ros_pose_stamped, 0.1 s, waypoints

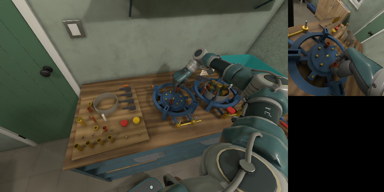R 460 -462 97, 1 3 -100, 12 99 3, 5, tips 17 33 125, 16 61 126, 7 45 63, -10 43 56, -22 42 51. Base. Head -28 48. Camera 122 -43 583, 59 -31 -75, -47 -88 0
pose: {position: {x: 0.4600, y: -0.4616, z: 0.0973}, orientation: {x: 0.061, y: 0.998, z: 0.016, w: 0.003}}
gripper: {position: 0.0047}
thumb: {thumb_x: 0.0169, thumb_y: 0.0331, thumb_z: 0.1246}
index: {index_x: 0.0155, index_y: 0.0606, index_z: 0.1258}
middle: {middle_x: 0.0068, middle_y: 0.0450, middle_z: 0.0629}
ring: {ring_x: -0.0099, ring_y: 0.0430, ring_z: 0.0559}
little: {little_x: -0.0219, little_y: 0.0416, little_z: 0.0510}
base: {forward: 0.0000, left: 0.0000, turn_left: 0.000}
head: {pan: -0.488, tilt: 0.838}

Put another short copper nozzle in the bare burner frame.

pose: {position: {x: 0.4610, y: -0.4611, z: 0.0930}, orientation: {x: 0.056, y: 0.998, z: 0.010, w: -0.002}}
gripper: {position: 0.0000}
thumb: {thumb_x: 0.0201, thumb_y: 0.0670, thumb_z: 0.1086}
index: {index_x: 0.0218, index_y: 0.0270, index_z: 0.1080}
ring: {ring_x: -0.0100, ring_y: 0.0433, ring_z: 0.0557}
little: {little_x: -0.0212, little_y: 0.0407, little_z: 0.0517}
base: {forward: 0.0001, left: 0.0002, turn_left: 0.000}
head: {pan: -0.483, tilt: 0.839}
